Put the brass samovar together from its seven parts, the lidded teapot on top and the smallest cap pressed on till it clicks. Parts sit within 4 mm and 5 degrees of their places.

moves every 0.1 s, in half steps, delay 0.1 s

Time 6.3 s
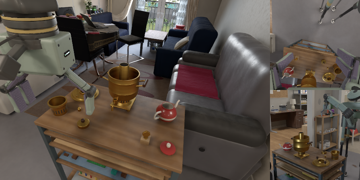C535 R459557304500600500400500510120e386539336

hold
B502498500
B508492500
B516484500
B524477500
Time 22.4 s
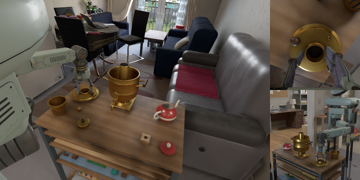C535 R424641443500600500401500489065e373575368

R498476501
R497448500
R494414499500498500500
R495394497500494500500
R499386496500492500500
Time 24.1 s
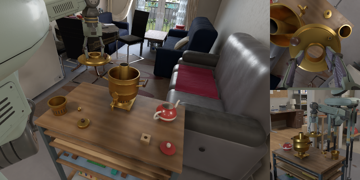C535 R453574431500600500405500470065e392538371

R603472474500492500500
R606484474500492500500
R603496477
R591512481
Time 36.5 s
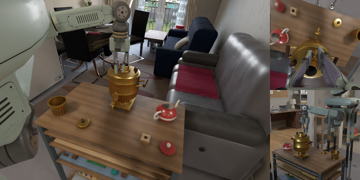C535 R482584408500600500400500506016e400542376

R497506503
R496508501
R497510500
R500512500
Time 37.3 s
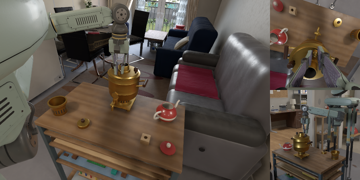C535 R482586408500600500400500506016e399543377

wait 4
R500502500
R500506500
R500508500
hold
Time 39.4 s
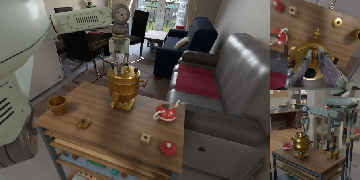C535 R482587408500600500400500506016e399544377

hold
R500504500
R500506500
R500508500
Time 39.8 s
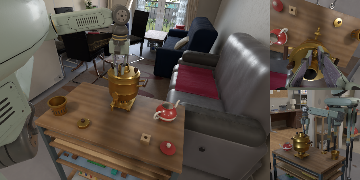C535 R482588408500600500400500506016e399544377

R500508500
R500508500
R500510500
R500512500
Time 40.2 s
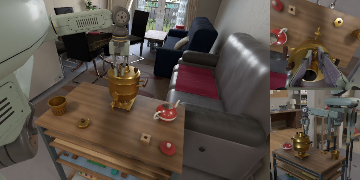C535 R482588408500600501400500506016e399544377

hold
hold
R500510500
hold
R500508500
R500500500
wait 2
R500502500
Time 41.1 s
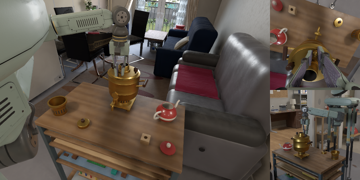C535 R482588408500600500400500506016e399544377

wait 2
R500506500
R500512500
R500516500
R500520500
R500522500
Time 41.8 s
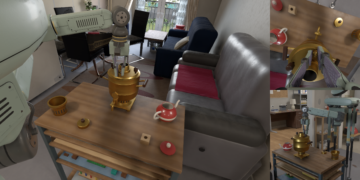C535 R482588408500600501400500506016e399545377

R500520500
hold
hold
hold
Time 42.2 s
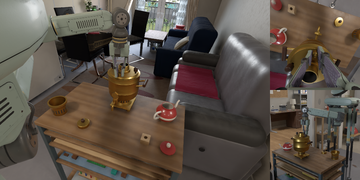C535 R482589408500600501400500506016e399545377

R500510500
R500506500
R500502500
R500500500
R500498500
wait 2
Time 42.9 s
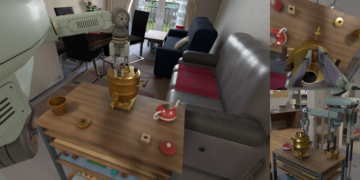C535 R482589408500600500400500506016e399545377

R500498500500500500514
hold
hold
hold
hold
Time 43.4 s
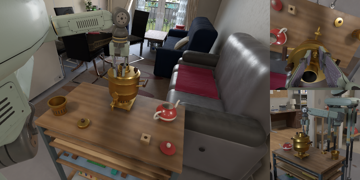C535 R482589408500600500400500506029e399545377

hold
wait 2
R500478500
R500454497
R500446487
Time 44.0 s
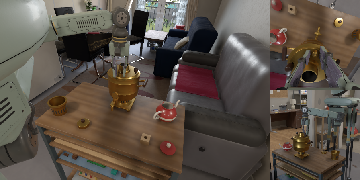C535 R482586408500600500400500506030e400543377

R495462475500500500506
R478492458
R458522444500502500500
R439550439
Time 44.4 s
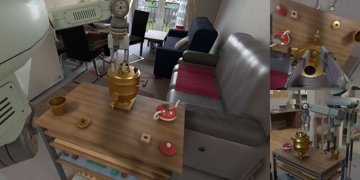C535 R479581402500600501400500506036e394541373

R433566444
R431578451
R430584457498502501500
R431584461
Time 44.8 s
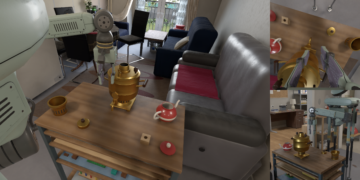C535 R465595391500600501400500507036e377550367

R431586464497502500500
R432588468499502498500
R434590471500504500500
R436592473
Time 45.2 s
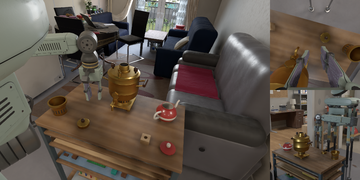C535 R449616383500600501400500509036e362561357

R442586478
R453568482
R470546486
R486524493
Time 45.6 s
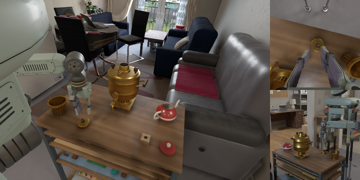C535 R440630379500600501400500509036e354569348

hold
R500500500
hold
R500502500
R500520500
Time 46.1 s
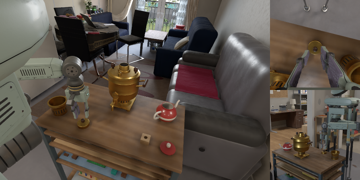C535 R439632378500600501400500509036e354570347

R500540500
R500548500
R500540500
R500522500
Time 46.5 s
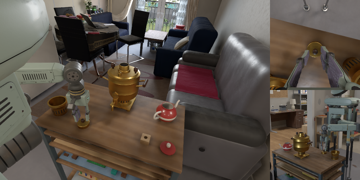C535 R439639378500600500400500509036e354574348

R500508500500500500500
hold
R500500500500500500472
hold
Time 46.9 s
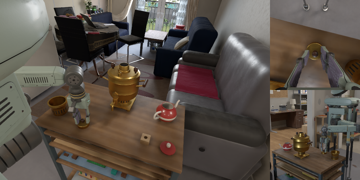C535 R439641378500600500400500509036e354574348

hold
hold
hold
hold
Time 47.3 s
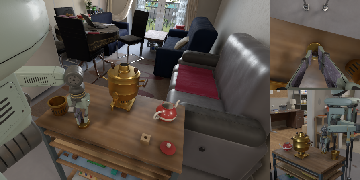C535 R439641378500600500400500509017e354574348

hold
hold
R501476504
R504450507
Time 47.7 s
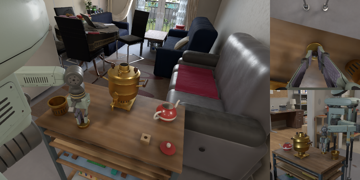C535 R439641378500600500400500509016e354574348

R510424518
R515408527
R521400535
R527400535
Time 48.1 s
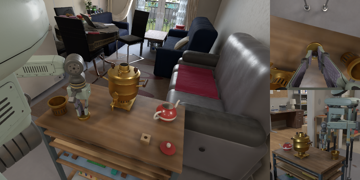C535 R441624383500600501400500509016e357564351

R531404537500498500500
R535406541
R539408543
R543412545
